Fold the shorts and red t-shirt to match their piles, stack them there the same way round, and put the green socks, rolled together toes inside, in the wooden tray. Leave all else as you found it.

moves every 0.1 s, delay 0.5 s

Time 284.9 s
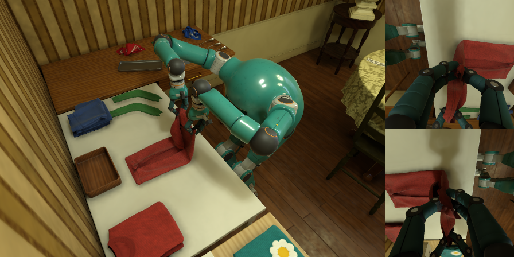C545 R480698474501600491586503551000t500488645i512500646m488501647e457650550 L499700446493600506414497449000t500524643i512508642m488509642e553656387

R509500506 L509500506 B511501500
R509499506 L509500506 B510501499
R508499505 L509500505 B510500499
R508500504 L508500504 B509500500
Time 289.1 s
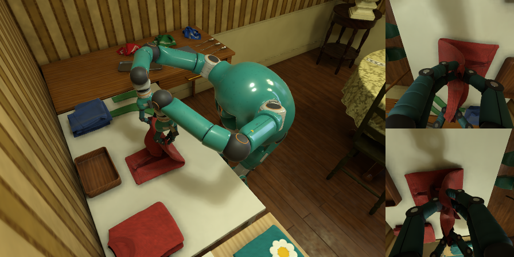C545 R448696455512599497585491551000t500488645i512500646m488501647e444654530 L468697427503599512414509449000t500524643i512508642m488508642e529659385

R485517491501500499500 L484516490501500499500
R486517491501500498500 L485517491501500498500
R486518491 L486518492501500498500
R486519492501500499500 L487519492501500499500
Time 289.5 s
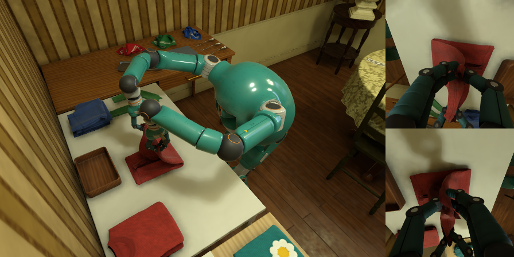C545 R441702451516599499585487551000t500488645i512500646m488501647e444659523 L461703423507599514415513449000t500524643i512508642m488508642e524663388

R487519492501500498500 L488519493501500499500
R489521493501500498500e505511484 L488520493501500498500
R490522494501500499500e505508486 L489521494501500498500
R490522494501500499500e506511486 L491521495501500499500
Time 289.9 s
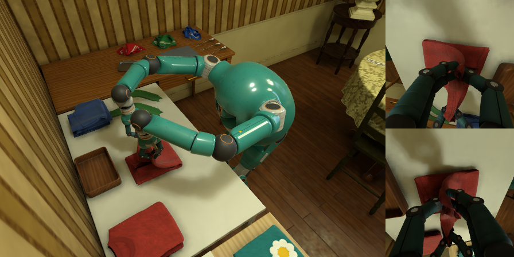C545 R434709447519598501585484551000t500488645i512500646m488501647e445664516 L454710419510598515415516450000t500524643i512508642m488508642e519667392

R492521495501500499500 L492521495501500499500
R495519497501500499500 L494519496
R497512498500500499500 L496512498500500499500
R499507499 L499506499
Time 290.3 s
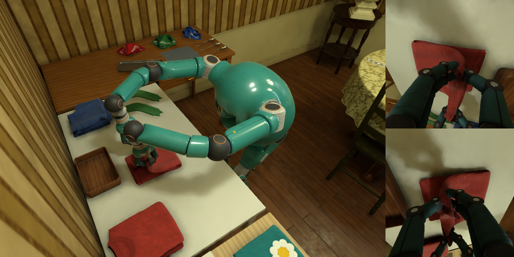C545 R429718444521598502584480550000t500488645i512500646m488501647e447669510 L449719416513598517416520450000t500524643i512508642m488508643e515672396

L500502500
hold
hold
hold
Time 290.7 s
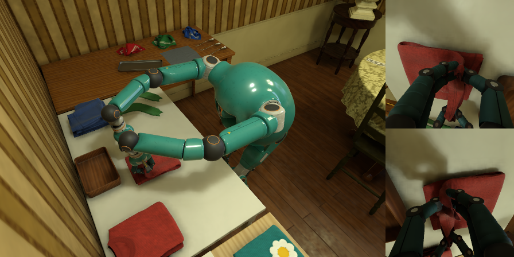C545 R426726442523597504584478550000t500488645i512500646m488501647e449674505 L446727414514597519416522450000t500524643i512508643m488508643e512676399

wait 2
R498500500499500502500 L498500499499500502500
R497500499498500505500t500524487i500483489m500483489 L496500498497500505500t500482494i500508494m500507494
R497501498497500506500t500508495i500500496m500500496 L495501497496500506500t500490499i500490501m500490501
R498501498497500506500t500493500i500517500m500517500 L495501496496500506500t500497502i500479503m500479503
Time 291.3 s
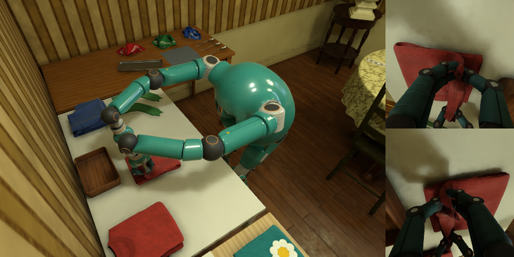C545 R426727442524597504584478550000t500488645i512500646m488501647e449674505 L446728414515597518416522450000t500524643i512508643m488508643e512676399

R498501499497500506500t500488501i500521501m500521500 L495501497496500506500t500501503i500473504m500473504
R498501498497500506500t500486502i500521501m500521501 L495501497496500506500i500473503m500473503
R498501498496500506500t500493501i500511500m500511500 L496501497496500505500i500485501m500485501
R498501499496500506500i500503500m500503500 L496501497496500505500t500501500i500495500m500495500e505496495
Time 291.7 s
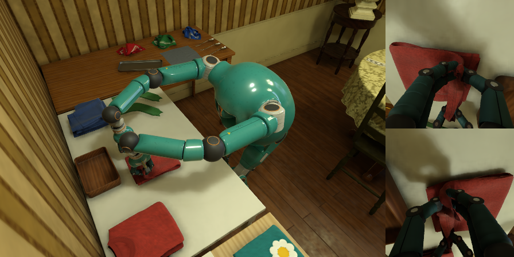C545 R425728441518598501585484551000t500488645i512502646m488502646e448673508 L444729413509598515415516450000t500522643i512505643m488506643e513676397

R497501499497500506500 L495500497496500506500i500501500e504494495
R497501498497500506500 L495500497496500506500
R496500496495500508500 L494501496495500508500
R493499496494500510500 L492500495494500510500
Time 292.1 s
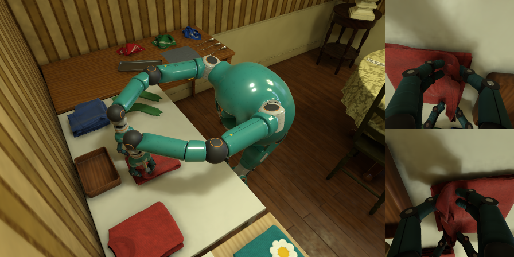C545 R424728440509600496586495551029t500476645i512523646m488523646e446672512 L442729412501600509414505449029t500523646i512477647m488477646e516675394

R492499496494500510500 L492500494494500510500
R492500495494500510500e497494510 L492500495494500510500
R491501494494500509500 L491500494494500510500
R492500494494500508500 L491500495495500509500
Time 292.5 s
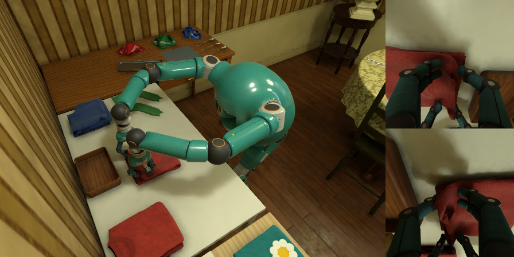C545 R422728439498600491586506551029t500476645i512522646m488522646e444671517 L439729410491600502414493449029t500523646i512478647m488477646e518673392

R492499495495500508500 L492499494495499508500
R491498496496500508500 L492498494495500507500
R491498495496500507500 L491498495496500507500
R492497495496500506500 L492497495496500506500
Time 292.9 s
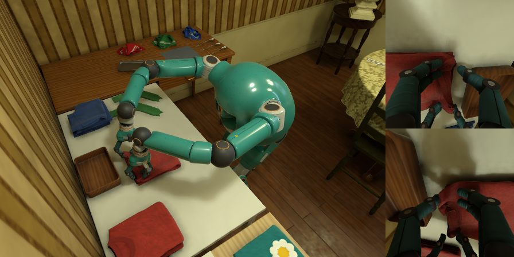C545 R418728437483597482583524550029t500476645i512522646m488522646e443669521 L435729408476597494416476451029t500523646i512478647m488477646e521673388

R496491497 L496492497498500503500
R499485500500500500500 L499485500501500500500
R501483501501500498500 L501482501502500498500
R501483501502500497500 L502482501502500497500
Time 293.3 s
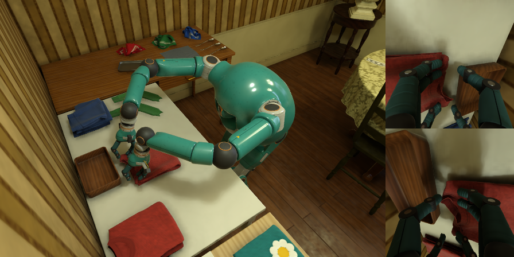C545 R414727434472593475580537548029t500476645i512522646m488522646e442669523 L431728405465593487420463452029t500523646i512478647m488477646e522673387

R502483500502500497500 L501483501501500497500
R501484500502500497500 L501485501501500497500
R501490501 L501490501
hold
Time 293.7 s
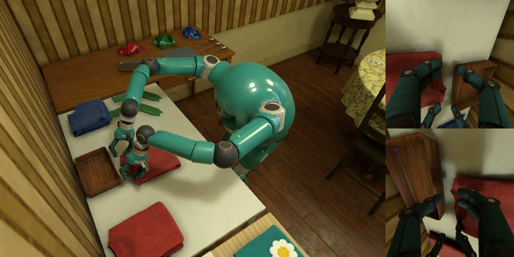C545 R413722434471592474579538547029t500476645i512522646m488522646e443667523 L430723405464592487421462452029t500523646i512478647m488477646e522671387

hold
hold
R508500503501500499500t500491500i500509500m500509500e500496502 L506500506501500499500t500508500i500491500m500492500
R516499507501500498500t500490500i500511500m500511500e499494506 L512499513502500498500t500511500i500489500m500490500
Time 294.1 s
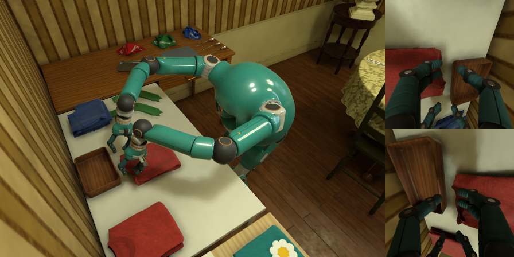C545 R413716434475594477581534548029t500476645i512522646m488522646e444664521 L431717405467594488419466452029t500523646i512478647m488477646e522668389

R523498510502500497500t500491500e499494511 L519498519502500496500
R528499513503500495500e499494510 L523499522502500495500
R531498514503500495500e499493510 L525498522503500495500
R530499515503500495500e499494510 L526499522503500495500
R530500516503500495500 L527500521503500495500
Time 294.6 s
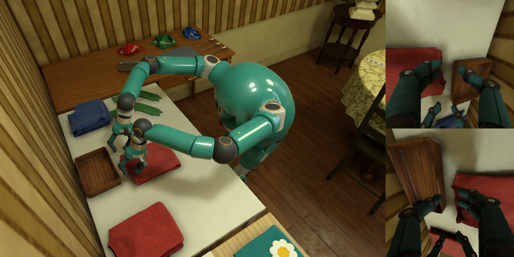C545 R416716435476594477581533548037t500472646i512526647m488526646e443663523 L432717407468594489419467452036t500527646i512474647m488474646e522667388

R529501517503500495500 L528501519503500495500
R529503517503500495500 L528504517503500496500
R529507517503500496500 L528508517503500496500
R528510516502500496500 L527511517502500496500
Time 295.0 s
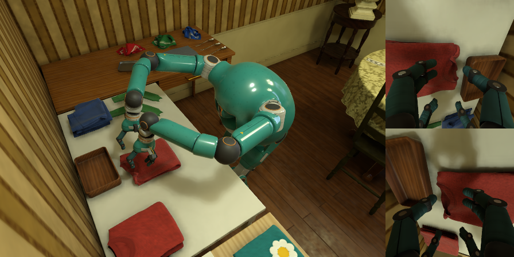C545 R428715441481596481583526549050t500466646i512533646m488533646e443660527 L443716416474596493417474451050t500534646i512467647m488468646e525665386

R526513516502500496500e498500509 L526513516502500496500e507500496
R526516516502500496500 L526516516502500496500
R525516515502500497500 L524516515502500497500
R520514513502500497500 L520515512502500497500
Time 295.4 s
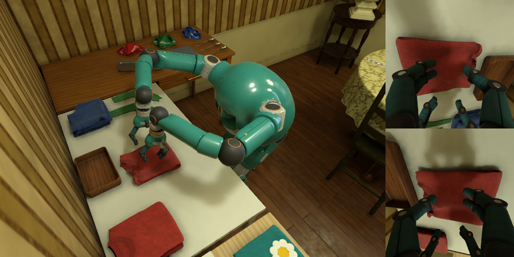C545 R441716448488598485584519550050t500466646i512533646m488533646e442660532 L455717424480598496416481450050t500534646i512467647m488467646e529666383

R514510509 L514510508
R507506504 L507506504
R502502501 L502502501
L500500500
